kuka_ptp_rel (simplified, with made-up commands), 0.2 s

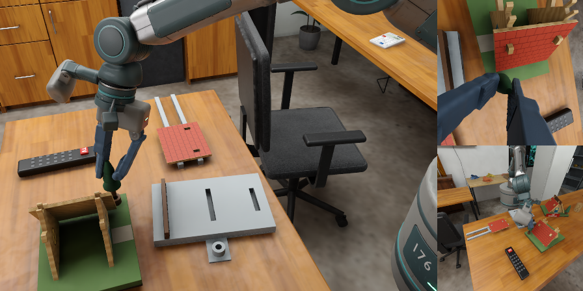R joints 29 53 64 22 54 79, 721 -297 99, 31 17 -94, 84 -50 18, 19. Torso joints 280. Base. Camera 689 296 608, -24 -74 -63, -95 31 0

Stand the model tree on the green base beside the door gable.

PTP_REL {A1 0.00, A2 0.35, A3 0.16, A4 0.13, A5 -0.47, A6 -0.23}
GRIP(14.1)
